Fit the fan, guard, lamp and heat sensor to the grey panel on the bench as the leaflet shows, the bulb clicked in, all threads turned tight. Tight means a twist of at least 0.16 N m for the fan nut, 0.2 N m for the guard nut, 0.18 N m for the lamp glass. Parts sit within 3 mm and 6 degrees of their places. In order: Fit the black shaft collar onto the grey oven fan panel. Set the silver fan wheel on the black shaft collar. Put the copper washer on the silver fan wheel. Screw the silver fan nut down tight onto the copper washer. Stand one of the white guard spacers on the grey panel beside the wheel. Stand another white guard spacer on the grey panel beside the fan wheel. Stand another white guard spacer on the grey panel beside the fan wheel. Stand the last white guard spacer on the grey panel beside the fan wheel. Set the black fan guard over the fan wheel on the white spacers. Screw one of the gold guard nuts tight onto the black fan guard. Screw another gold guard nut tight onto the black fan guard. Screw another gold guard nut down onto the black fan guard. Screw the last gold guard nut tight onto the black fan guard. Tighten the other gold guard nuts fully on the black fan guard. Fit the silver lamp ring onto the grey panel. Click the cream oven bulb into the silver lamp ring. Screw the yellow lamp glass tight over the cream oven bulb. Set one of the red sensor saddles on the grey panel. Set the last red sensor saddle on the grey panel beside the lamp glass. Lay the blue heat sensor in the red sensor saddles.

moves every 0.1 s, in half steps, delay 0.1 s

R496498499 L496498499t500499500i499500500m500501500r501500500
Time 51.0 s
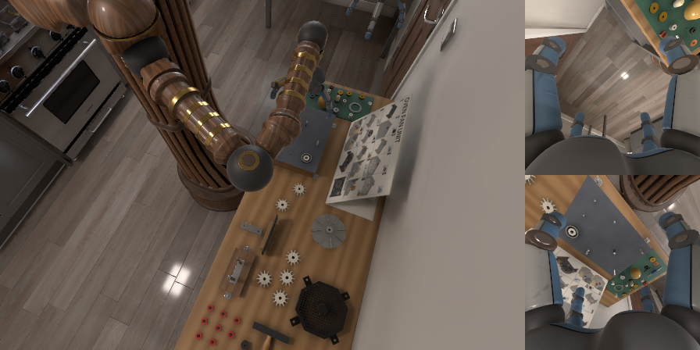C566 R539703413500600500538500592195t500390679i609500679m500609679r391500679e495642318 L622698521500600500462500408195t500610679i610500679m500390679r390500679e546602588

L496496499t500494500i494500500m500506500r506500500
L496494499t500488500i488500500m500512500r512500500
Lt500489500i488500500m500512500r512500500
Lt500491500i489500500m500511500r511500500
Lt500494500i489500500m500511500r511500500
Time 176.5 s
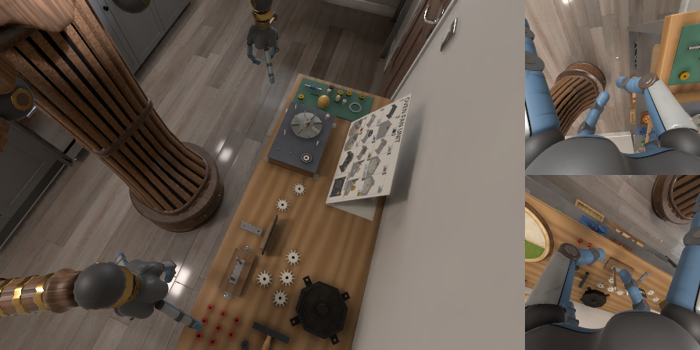C566 R426700255500600500560500580044t500468679i646500657m500532679r354500657e322641257 L502732498500600500597500525024t500522679i646500658m500478679r354500658e443620573

B459499465
B469499474
B481499483
hold
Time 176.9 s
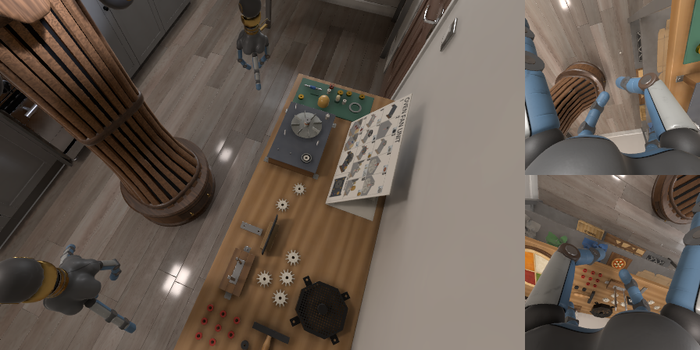C566 R391700258501600500569500573044t500468679i646500657m500532679r354500657e288641271 L492732491500600500599500515024t500522679i646500658m500478679r354500658e442620571

hold
hold
hold
hold
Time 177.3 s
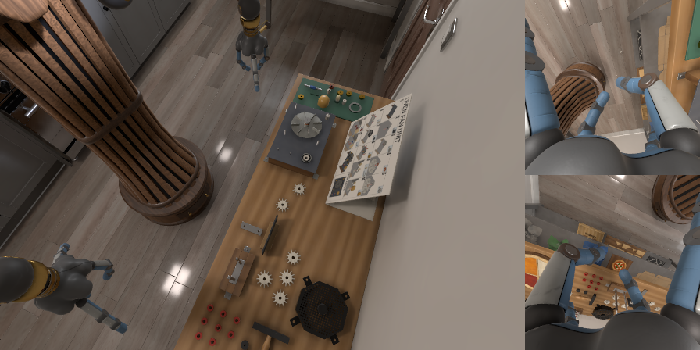C566 R389701257500600500570500572044t500468679i646500657m500532679r354500657e285641272 L493733489500600500599500513024t500522679i646500658m500478679r354500658e442620571

hold
hold
hold
hold
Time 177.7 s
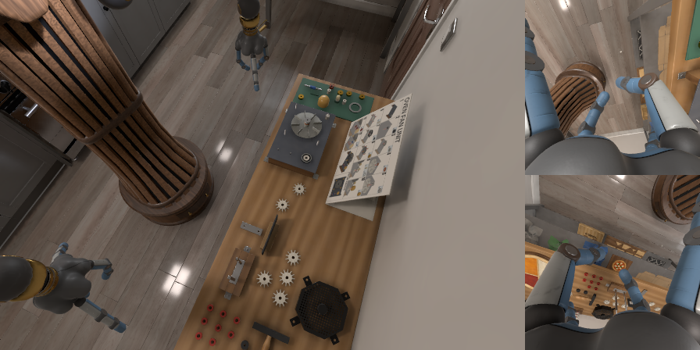C566 R387700258500600500570500572044t500468679i646500657m500532679r354500657e284640272 L492732490500600500599500514024t500522679i646500658m500478679r354500658e442620571

hold
hold
R495500502 L497502503
R496506500e503510499 L497506503e503510499
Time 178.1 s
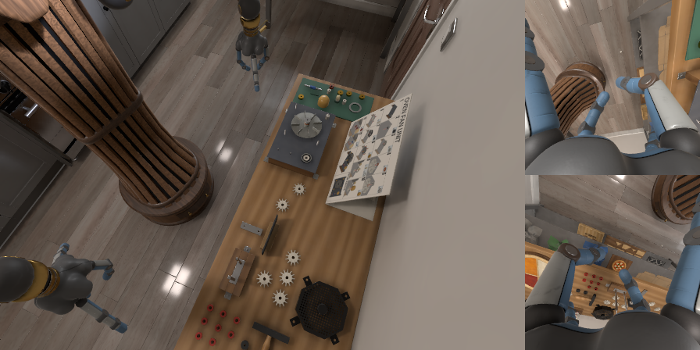C566 R388700258500600500570500572044t500468679i646500657m500532679r354500657e285640272 L492733489500600500599500513024t500522679i646500658m500478679r354500658e442620571

R497516501e504518500 L497514501e503518497
R499522502e504524500 L498522499e505524498
R500526500e504528500 L498526499e505530498
R498534499e504534500 L498532499e505534498
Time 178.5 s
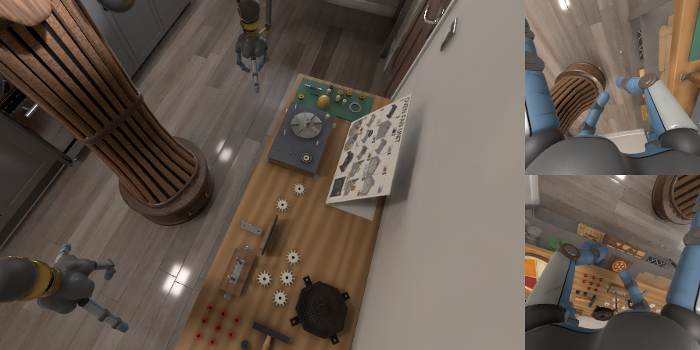C566 R388703258500600500570500572044t500468679i646500657m500532679r354500657e284644272 L492736490500600500599500514024t500522679i646500658m500478679r354500658e442623571

R497540501e503540499 L497540501e505540498
R497540501e503540499 L499542502e505542498
R497542501e503542499 L499542502e505544498
R497540501e503542499 L497540501e505542498
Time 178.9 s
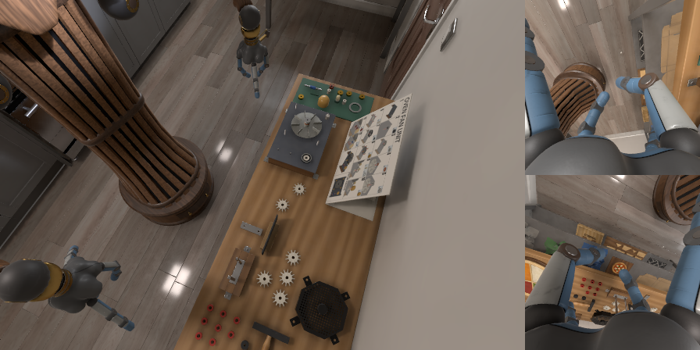C566 R388713258500600500570500572044t500468679i646500657m500532679r354500657e284654272 L492746490500600500599500514024t500522679i646500658m500478679r354500658e442634571

R497536501e503538499 L497536501e503538497
R497538501e503540499 L497538501e503540497
R497542501e504546500 L497542501e503544497
R498542499e504546500 L498542499e503546497
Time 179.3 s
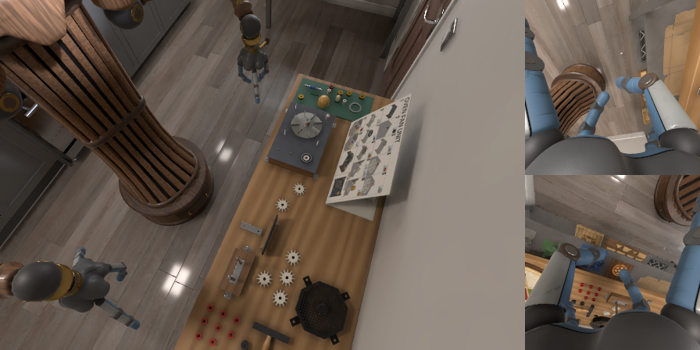C566 R388721258500600500570500572044t500468679i646500657m500532679r354500657e284661272 L492754490500600500599500513024t500522679i646500658m500478679r354500658e442640571

R498544499e504546500 L498542499e505546498
R497540501e503540499 L497540501e505542498
R497534501e503534499 L499534502e503536499
R497536501e504538500 L497534501e501538498
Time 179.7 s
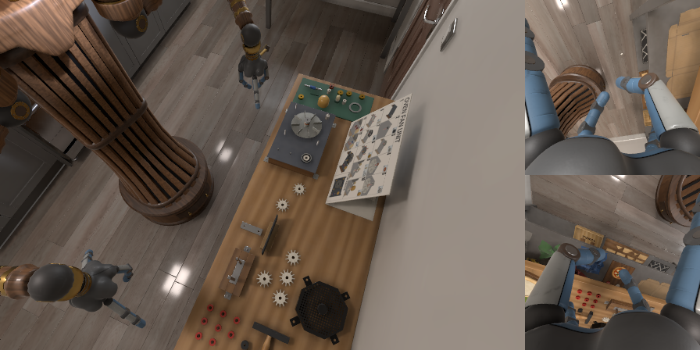C566 R388732258500600500570500572044t500468679i646500657m500532679r354500657e284672272 L492764490500600500599500513024t500522679i646500658m500478679r354500658e442652571

R497540501e504544500 L497540501e503544499
R499540502e504542500 L498540499e505544498
R500534500e504536500 L500534500e505538498
R497532501e503534499 L499530502e503532497
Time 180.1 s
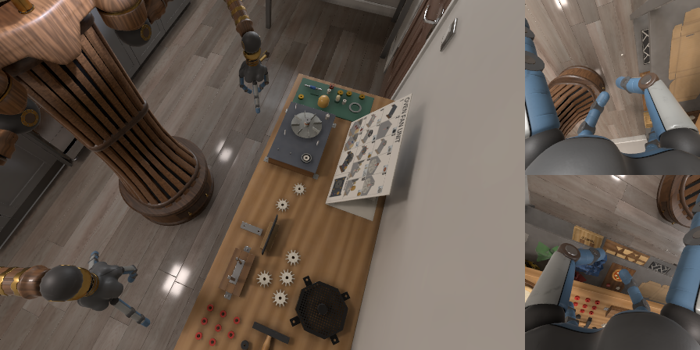C566 R388739258500600500570500572044t500468679i646500657m500532679r354500657e284679272 L492772490500600500599500514024t500522679i646500658m500478679r354500658e442659571

R497536501e503538499 L497536501e503538497
R497544501e503544499 L497544501e503546497
R498542499e504544500 L498542499e503546497
R498542499e503546499 L498542499e503544497
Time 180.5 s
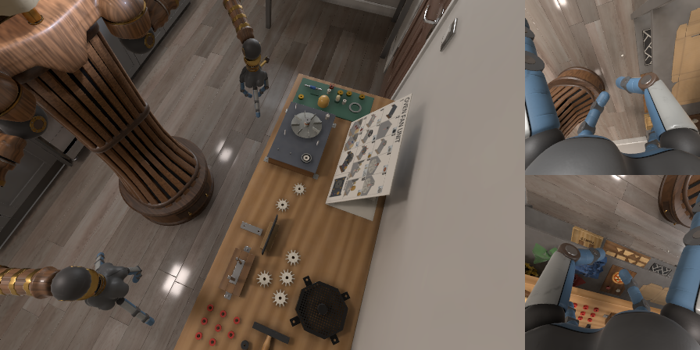C566 R388748258500600500570500572044t500468679i646500657m500532679r354500657e284688272 L492781490500600500599500514024t500522679i646500658m500478679r354500658e442667571

R497544501e503546499 L497544501e503546497
R497546501e503548499 L499546502e503548499
R497544501e504546500 L499544502e503548499
R499540502e504544500 L498540499e503544499
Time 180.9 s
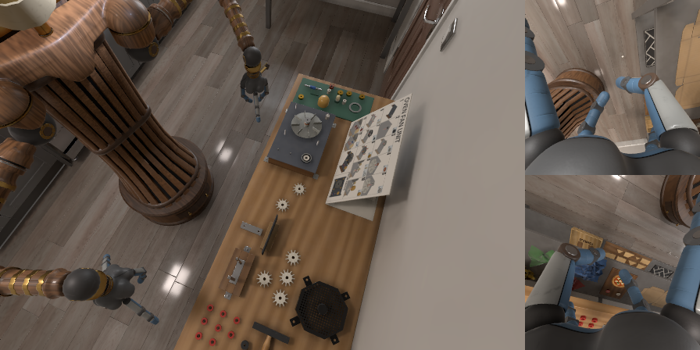C566 R388759258500600500570500572044t500468679i646500657m500532679r354500657e284700272 L492792490500600500599500514024t500522679i646500658m500478679r354500658e442680571

R499540502e504544500 L498540499e503544497
R498542499e503544499 L497542501e503544497
R498546499e503546499 L499546502e503546497
R497544501e503546499 L500544500e503546497
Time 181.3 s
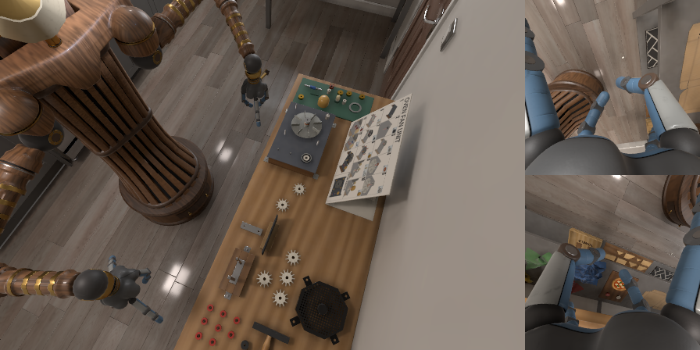C566 R388767258500600500570500572044t500468679i646500657m500532679r354500657e285707272 L492800490500600500599500514024t500522679i646500658m500478679r354500658e442687571

R497544501e503548499 L498544499e503548499
R497542501e503544499 L497542501e503546499
R497542501e503544499 L497542501e503544499
R500544500e504546500 L499544502e503546497
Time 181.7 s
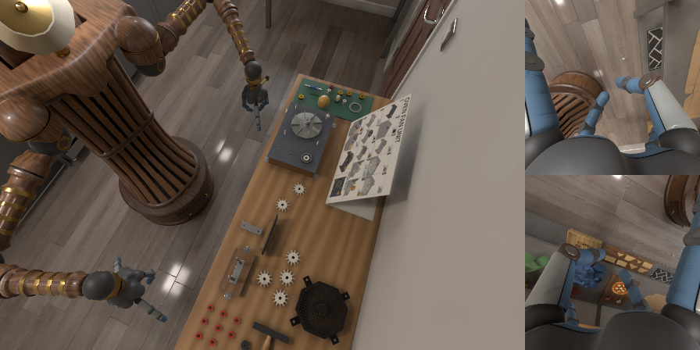C566 R388777258500600500570500572044t500468679i646500657m500532679r354500657e284717272 L492810490500600500599500513024t500522679i646500658m500478679r354500658e442697571

R500546500e504548500 L500546500e505548498
R497538501e503540499 L498538499e503542499
R497540501e503540499 L497538501e503542499
R497540501e503542499 L497538501e503540499
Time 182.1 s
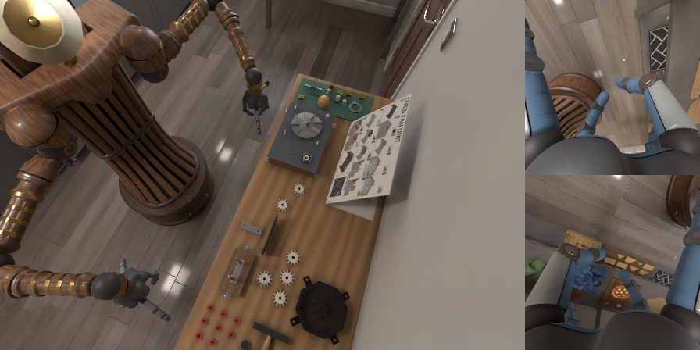C566 R388787258500600500570500572044t500468679i646500657m500532679r354500657e284727272 L492820490500600500599500513024t500522679i646500658m500478679r354500658e442707571

R500538500e503542499 L500538500e503540497
R500534500e503540499 L500534500e503540499
R497530501e503534499 L499530502e501536498
R497522501e503528499 L497524501e501528498
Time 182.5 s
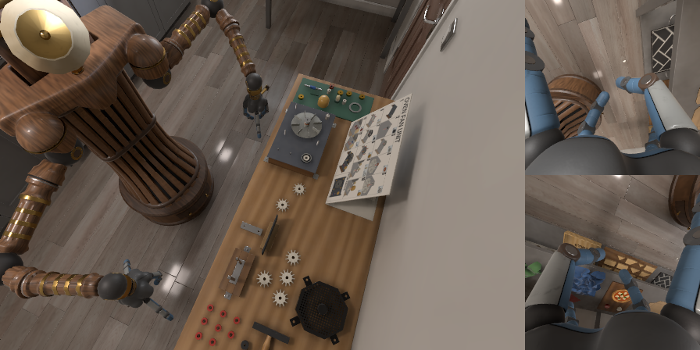C566 R388795258500600500570500572044t500468679i646500657m500532679r354500657e285736272 L492828490500600500599500514024t500522679i646500658m500478679r354500658e442715571

R498516499 L498516499e503522499
R500510500 L498508499e506512496
hold
hold
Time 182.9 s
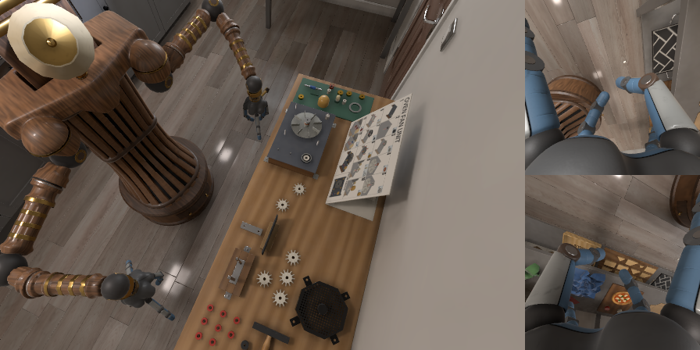C566 R388799258500600500570500572044t500468679i646500657m500532679r354500657e285740272 L492832490500600500599500514024t500522679i646500658m500478679r354500658e442719571

R497500501
hold
hold
L496524492500492500500t500502500m500498500
L492548482500484500500
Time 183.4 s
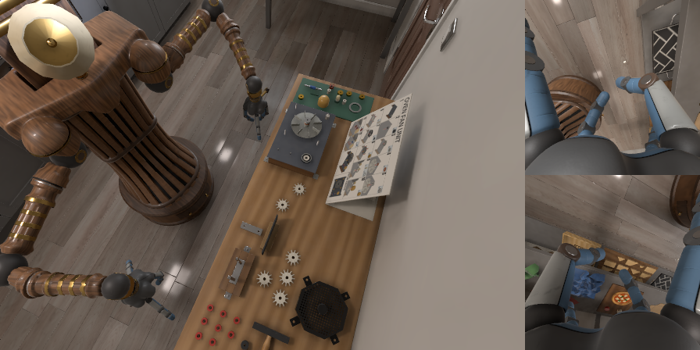C566 R388800258500600500570500572044t500468679i646500657m500532679r354500657e285740272 L492833490500600500599500514024t500522679i646500658m500478679r354500658e443721571

L487574472500476500500
L484592464500470500500
L481604461501466498500
L481608459501466498500
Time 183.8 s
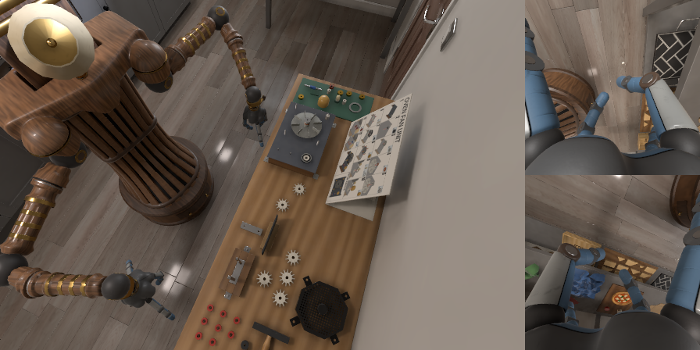C566 R388800258500600500570500572044t500468679i646500657m500532679r354500657e285740272 L489847484499600500595501531028t500524679i646500658m500476679r354500658e448732568

L481608459501466498500
L479606458498464499500
L479606458498464499500
L481608459501464498500
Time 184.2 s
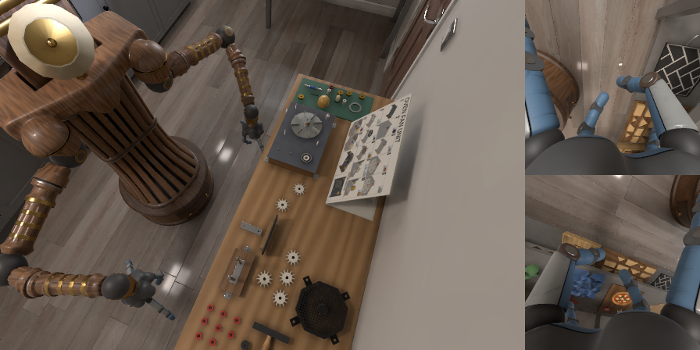C566 R388800258500600500570500572044t500468679i646500657m500532679r354500657e285740272 L485874473499600500581501558028t500524679i646500658m500476679r354500658e452762561

L483608460501464498500
L482608461501466498500
L484608464501466498500
L486610463499464497500
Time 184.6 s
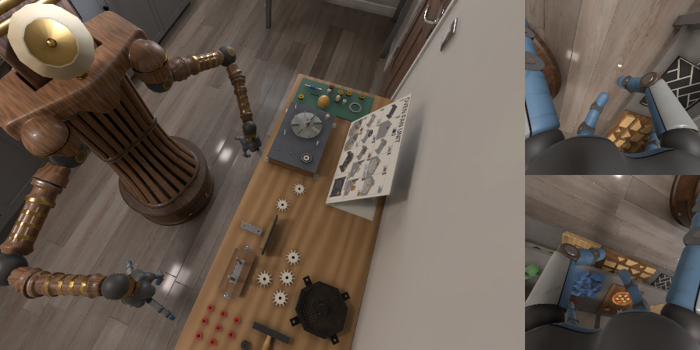C566 R388800258500600500570500572044t500468679i646500657m500532679r354500657e285740272 L481899465499600501563500578028t500524679i646500658m500476679r354500658e450785551

L489610466499464497500
L490612469501466498500
L493612474501466498500
L496612475499464497500
